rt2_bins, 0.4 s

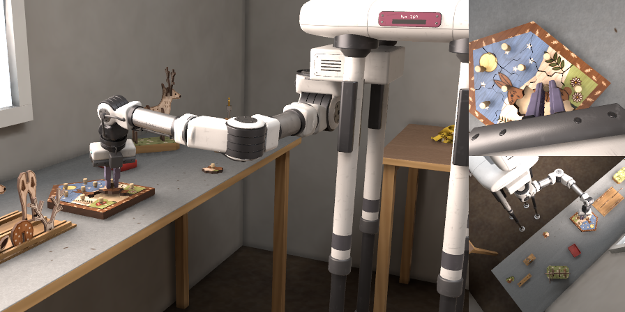R 716 308 895, 24 -22 -95, -65 -76 1, 10. Base. Camera -262 1586 1385, 42 -87 -25, -90 -43 1

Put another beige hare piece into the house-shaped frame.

0 127 127 125 128 128 128 255 128 128 128
